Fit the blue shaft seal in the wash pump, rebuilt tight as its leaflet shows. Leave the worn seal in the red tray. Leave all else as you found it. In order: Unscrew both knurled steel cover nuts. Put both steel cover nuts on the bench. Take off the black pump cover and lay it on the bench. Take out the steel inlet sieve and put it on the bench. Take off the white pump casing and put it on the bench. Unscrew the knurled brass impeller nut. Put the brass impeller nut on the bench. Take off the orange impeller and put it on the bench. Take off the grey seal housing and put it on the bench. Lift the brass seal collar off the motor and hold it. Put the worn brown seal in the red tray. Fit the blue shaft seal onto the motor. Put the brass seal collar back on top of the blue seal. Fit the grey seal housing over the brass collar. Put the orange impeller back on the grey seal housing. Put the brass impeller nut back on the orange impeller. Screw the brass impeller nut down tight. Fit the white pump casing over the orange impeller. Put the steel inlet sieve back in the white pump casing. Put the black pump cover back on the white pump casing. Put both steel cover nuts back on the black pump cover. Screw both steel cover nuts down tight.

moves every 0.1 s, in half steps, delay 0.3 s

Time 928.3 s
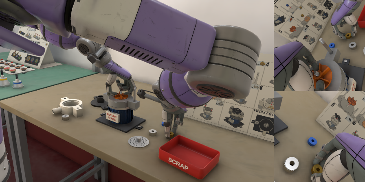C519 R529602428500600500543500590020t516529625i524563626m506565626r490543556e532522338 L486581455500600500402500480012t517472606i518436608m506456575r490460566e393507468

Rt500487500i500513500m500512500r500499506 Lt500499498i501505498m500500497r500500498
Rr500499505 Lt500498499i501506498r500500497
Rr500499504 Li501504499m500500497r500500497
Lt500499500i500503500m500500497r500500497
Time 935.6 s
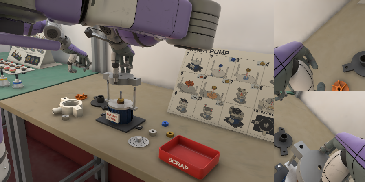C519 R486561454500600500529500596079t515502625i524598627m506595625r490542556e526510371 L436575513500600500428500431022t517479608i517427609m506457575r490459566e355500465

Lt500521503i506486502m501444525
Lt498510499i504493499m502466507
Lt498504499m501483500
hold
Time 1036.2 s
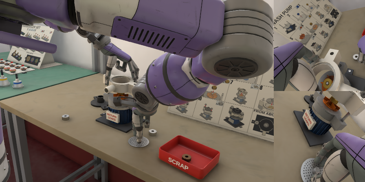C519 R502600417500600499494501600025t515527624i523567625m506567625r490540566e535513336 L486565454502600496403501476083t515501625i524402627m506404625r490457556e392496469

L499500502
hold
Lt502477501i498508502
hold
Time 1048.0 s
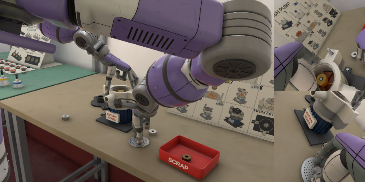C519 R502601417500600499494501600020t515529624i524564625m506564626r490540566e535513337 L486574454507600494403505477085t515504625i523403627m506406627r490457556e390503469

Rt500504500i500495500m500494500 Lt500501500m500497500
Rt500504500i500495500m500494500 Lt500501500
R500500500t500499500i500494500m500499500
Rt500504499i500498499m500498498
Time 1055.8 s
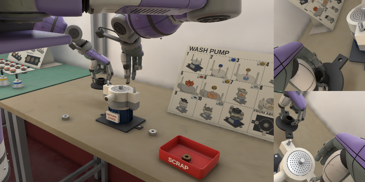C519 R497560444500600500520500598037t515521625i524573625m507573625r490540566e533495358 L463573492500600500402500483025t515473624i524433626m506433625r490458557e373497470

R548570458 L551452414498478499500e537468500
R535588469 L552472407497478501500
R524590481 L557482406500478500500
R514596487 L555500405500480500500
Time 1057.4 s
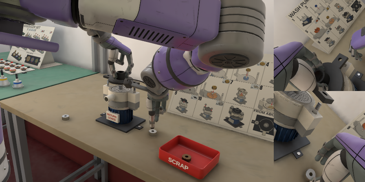C519 R514593429500600500520500598037t514521625i524573625m507573625r490540566e535511343 L486559454500600500414500448025t515473624i524434625m506433625r489457556e397489468

R500510500 L500508500
R500510500 L500510500
R500512500 L500512500
R500512500e499500506 L500512500
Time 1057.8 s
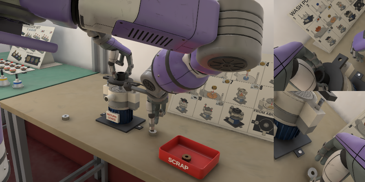C519 R514595429500600500520500598037t514521625i524573625m507573625r490540566e534512343 L486560454500600500415500447025t515473624i524434625m506433625r489457556e397490468

R500512500 L500510500
R499510502 L500508500
R498512499 L500512500
R500510500 L500510500
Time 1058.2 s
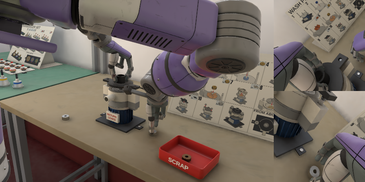C519 R514597430500600500520500598037t514521625i524573625m507573625r490540566e534513344 L486563454500600500415500447025t515473624i524434625m506433625r489457556e397492468

R500510500 L500510500
R500510500 L500510500
R500510500 L500512500
R500508500 L500508500
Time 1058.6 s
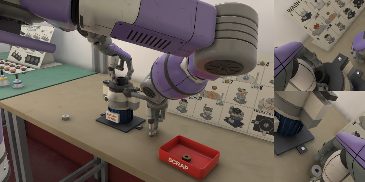C519 R514600430500600500520500598037t514521625i524573625m507573625r490540566e533514344 L486565454500600500415500447025t515473624i524434625m506433625r489457556e398493468

R500504500
hold
hold
Lt501494499i500503499m500503499
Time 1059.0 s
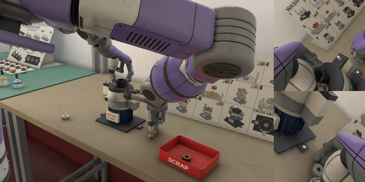C519 R514602429500600500520500598037t514521625i524573625m507573625r490540566e533515345 L486566454500600500415500447026t515474625i524433625m506433625r489457556e398494468

Lt500501500i500501500m500501500
Li500499500m500499500
Lt500501500i500498500m500498500
Lt500501500i500497500m500497500
Lt500502500i500497500m500497500
Lt500508500i500493500m500493500r500501504
Lt500507500r501502506
Lr501502507
Lr500501505
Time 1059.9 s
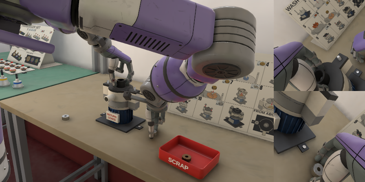C519 R514602429500600500520500598037t514521625i524573625m507573625r490540566e533515345 L486566454500600500415500447035t515478625i524428626m506428625r489458557e398494468

Lr500500504
hold
L500490500
L500472500
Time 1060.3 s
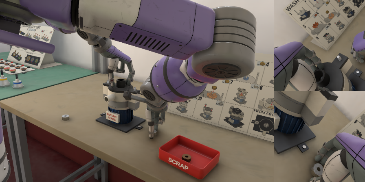C519 R514602429500600500520500598037t514521625i524573625m507573625r490540566e533515345 L486566454500600500415500447044t515483625i524424626m506424625r490460564e398494468

L496460500500502500500
L489456499500504500500e483466502
L467466502500510500500e460470505
L436482503500516500500e428482510
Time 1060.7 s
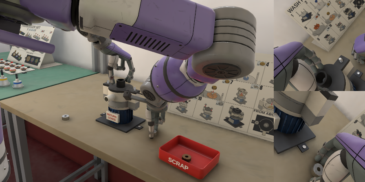C519 R514602429500600500520500598037t514521625i524573625m507573625r490540566e533515345 L485562454500600500415500447044t515483625i524424626m506424625r490459566e397492468

L411498503499520502500e404496508
L399506505499522502500e389500502
L396514506500524500500e382504494
L395528503497524501500e383512485
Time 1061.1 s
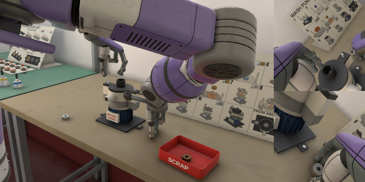C519 R514602429500600500520500598037t514521625i524573625m507573625r490540566e533516345 L473557454500600500410500456044t515483625i524424626m506424625r490459566e383488470

L400536503497524501500e389516477
L404550504500524500500e401518472
L417564504500524500500
L429576504499526502500
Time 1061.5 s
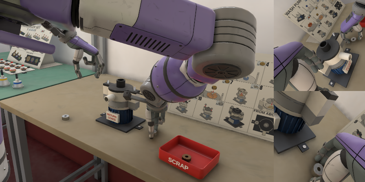C519 R514601430500600500520500598037t514521625i524573625m507573625r490540566e533515345 L451562455500600500404500473044t515483625i524424626m506424625r490459566e358490467

L448586503499524502500e468538484
L464594503500522500500e489546491
L477588501500520500500e503540499
L488566500500514500500
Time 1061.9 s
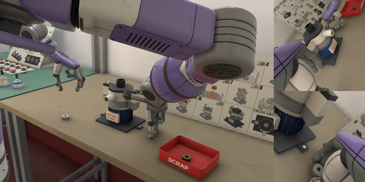C519 R514601429500600500520500598037t514521625i524573625m507573625r490540566e533516345 L436578456500600500400500491044t515483625i524424626m506424625r490459566e346496462

L496540500500508500500
hold
hold
hold
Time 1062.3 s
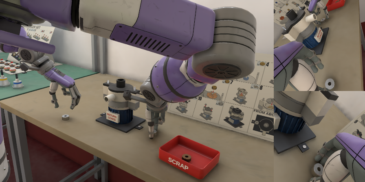C519 R514602429500600500520500598037t514521625i524573625m507573625r490540566e533516345 L433592456500600500400500502044t515483625i524424626m506424625r490459566e348502462

hold
L500522500t500497500i499503500m500503500
L500542500t500495499m500502499
L498544499t500497500i500502500m500502500
L500534500t500497500i500502500m500502500
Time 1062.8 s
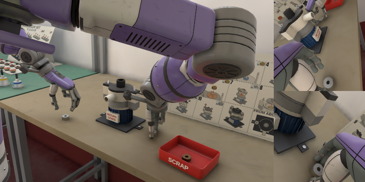C519 R514602429500600500520500598037t514521625i524573625m507573625r490540566e533515345 L433593456500600500400500502044t515483625i524424626m506424625r490459566e348503462

L500520500t500501500i501500500m500501500
Lt500501500i500499500
Lt500501500i500499500
hold
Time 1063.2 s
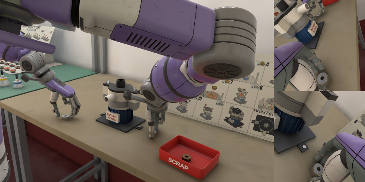C519 R514602429500600500520500598037t514521625i524573625m507573625r490540566e533516345 L433601456500600500400500502036t515479624i524428626m506427625r490459566e350508463

Rt501504500i500497500m500497500 Lt500497500i500503500m500502500
Rt501506500i500495500m500495500 Lt500495500i500506500m500504500
Rt500506500i500495500m500495500 Lt500495500m500504500
Rt500505500i500495500m500495500 Lt500496500i500506500m500504500
Rt500505500i500495500m500495500 Lt500496500i500506500m500504500
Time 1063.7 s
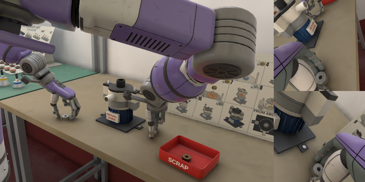C519 R514602429500600500520500598031t515524625i524570625m507570625r490540566e533516345 L433602456500600500400500502033t515477624i524430626m506429625r490459566e350508463

Rt500505500i500495500m500495500 Lt500496500i500506500m500504500
Rt500500499i500495500m500499500 Lt500496500i500506500m500504500
Rt500502499i500499500m500498499 Lt500501500i500501499m500504500
Rt500507498i499498499m500497498r500500499 Lt500501500m500505500
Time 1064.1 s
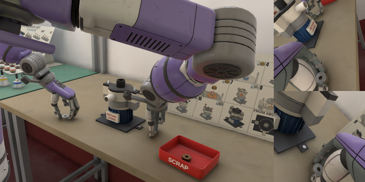C519 R514602429500600500520500598021t515529625i524564626m507565626r490540566e533516345 L433602456500600500400500502022t515472624i524436626m506434625r490459566e350508463

Rt501512498i499497499m500496499r500500497 Lt500496499i499504499m500500499
Rt501511498 Lt501490498i499506499m500501499r500500499
Rt501509498m499495499r500500497 Lt501489497i499506499r500500497
R500498500r500500497 L500498500t501490498m500503499
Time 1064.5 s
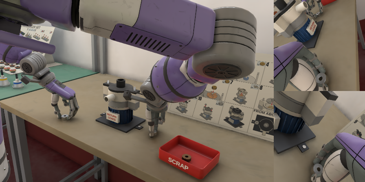C519 R514602429500600500520500598019t515530624i524563625m507564625r490540565e533516345 L433601456500600500400500502021t515473625i524438625m506438625r490459566e350508463

R500488500500492500500i499495499m500495498 L500486500500496500500r500500497
R500476500500482500500t500508498r500500497 L502468501500488500500i499507498r500500497
R498460499500460500500 L503446499500474500500
R498452499499444502500r500501497e510410526 L504432500499464502500r500500497
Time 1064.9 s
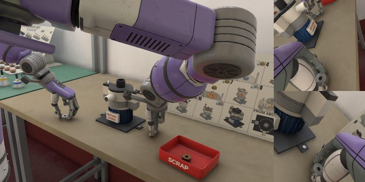C519 R514601429500600500518500598019t516530625i524564626m506564626r490541561e534515344 L433601456500600500400500501019t515471624i524438626m506437625r490459562e350508462

R501458503500452500500 L505442503500468500500t501490497
R503472504500468500500t500510497i499495498m500495498 L505460503500478500500t502488497i498507498m500504498r500499497
R496484500497476501500t500511497m500494498r500501499 L504472500500484500500i498508498
R497480501499476502500t500510497m500495498e485424556 L506472501500484500500r500499498
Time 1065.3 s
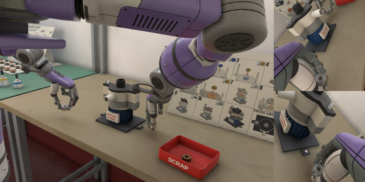C519 R514592430500600500486500599019t515530625i524563626m506564626r490541557e535500348 L434588456500600500402500480018t515471624i524439626m506437625r490459559e343506459

R501482503500480500500t500509498i500496499r500501499e494464524 L506474501500484500500r500499499
R507480504501482498500e508522473 L507474499500486500500r500499499
R502482497498478499500e515552449 L509472500502486501500
R501470498500464500500t501510497e508556452 L520458502502476501500
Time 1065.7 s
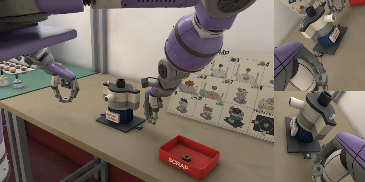C519 R514588430500600500469500595019t515530624i524563625m507564626r490542556e534488356 L435582456500600499405500468018t515471624i524439626m507437625r490458556e343506459

R499456502500446500500 L531440506500462500500
R499444502500432500500t501511497 L545432509500452500500
R495440504500422500500t501511497i499495498m499494498 L565434511500446500500e593492538
R493438505499420502500 L582446514500446500500e620494540
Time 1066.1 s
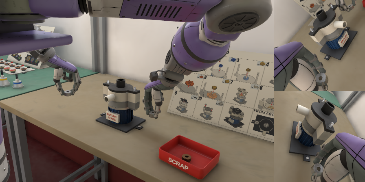C519 R514582430500600500446501584018t515530624i524563625m507564626r490543556e536499347 L439573457500600500413500451018t515471624i524439626m507437625r490457556e346505461

R492438510499420502500 L591464517500444500500e638500531
R488442514500420500500t501512497 L596480517499444502500
R480452519501426498500 L591494517502448501500
R471466527499428497500e466488589 L582502514502454501500
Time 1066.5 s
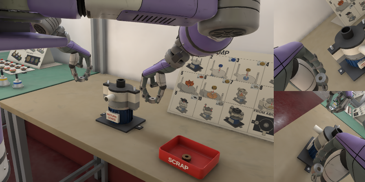C519 R513569431500600500409500542018t515530624i524563625m506564625r490543556e534500354 L455562460501600499439500421018t515471624i524439626m507437625r490457556e369504469

R462484536498426499500e453494604 L560508508502466501500
R456496542498424499500e439502610 L536508506500478500500
R456504542499426497500e428508604 L513506505
R461504538499434497500e427506590
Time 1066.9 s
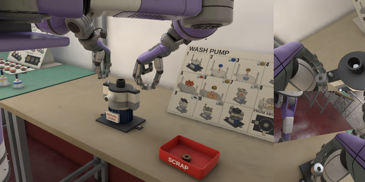C519 R507561436499600501401499488018t515531624i524563625m506564626r490543556e527498372 L471562463500600500468499405018t515471624i524439626m507437625r490457556e393507468

R469510526499448497500e440506567
R482510515499468497500
R493504508499486497500
hold
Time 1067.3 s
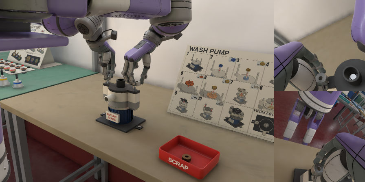C519 R499562444499600500417499444018t515531624i524563625m506564626r490543556e513500390 L473563463500600499472499404018t515471624i524439626m507437625r490457556e396508468

R500500500501500498500 Li499509497m499503499
hold
hold
R502500501 L501500498
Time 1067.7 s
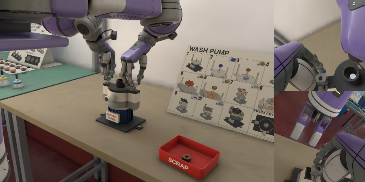C519 R498563444500600500421500439018t515531624i524563625m506564626r490543556e511500393 L473563463500600499472499404018t515471624i524439626m506437625r490457556e396508468

R504502500 L503502499
R505502498
R503504499 L503504499
R500504500 L503504499
